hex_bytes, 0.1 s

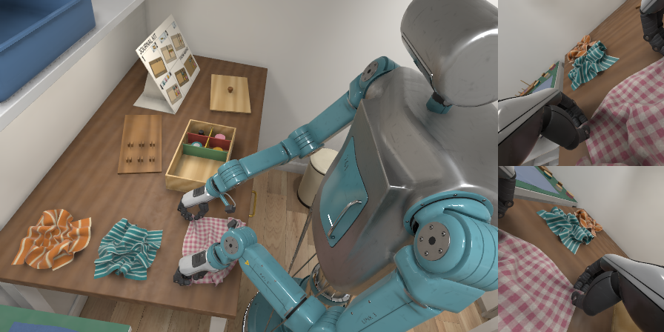R -58 840 597, 1 100 0, -100 1 -2, 5, tips 16 40 121, 21 57 122, 5 62 123. L -35 840 395, 1 100 0, 99 -1 16, 5, tips 16 -41 120, 20 -58 122, 4 -63 123. Base. Camera 853, 10 70 71, 99 -14 0

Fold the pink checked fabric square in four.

800800800800800800FFF8008008008008008008007F47FD801805809800800800FFF800800800800800800800800800800800800
